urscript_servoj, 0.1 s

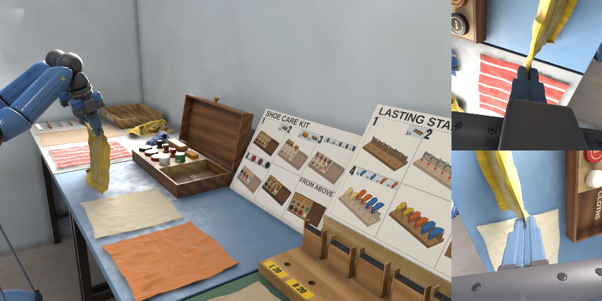R joints -20 5 121 -6 -111 108, 468 -97 211, 28 -1 -96, 96 -1 28, 2. L joints -21 5 121 -6 -110 -73, 468 91 210, 28 -1 -96, -96 1 -28, 3. Torso joints 722. Base. Camera 134 -1362 548, 52 79 -31, 83 -55 0
servoj([-0.3534, 0.0858, 2.1164, -0.1099, -1.9331, 1.8841]) # right
rq_move(249) # right
servoj([-0.3609, 0.0886, 2.1087, -0.0994, -1.9260, -1.2724]) # left
rq_move(248) # left
set_torso([0.722])
set_base([0.000, 0.000, 0.0000])

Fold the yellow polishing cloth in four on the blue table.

servoj([-0.3267, 0.1404, 2.0103, -0.0889, -1.9183, 1.8704]) # right
rq_move(255) # right
servoj([-0.3338, 0.1438, 2.0026, -0.0735, -1.9146, -1.2848]) # left
rq_move(244) # left
set_base([0.000, 0.000, 0.0001])
